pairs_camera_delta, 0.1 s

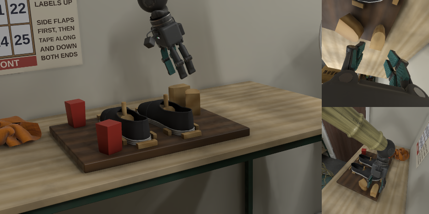R 59 -115 1373, 36 84 40, -44 -22 87, 63. Camera 392, -5 -96 -26

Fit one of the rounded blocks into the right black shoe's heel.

position x=+1 y=+18 z=+4
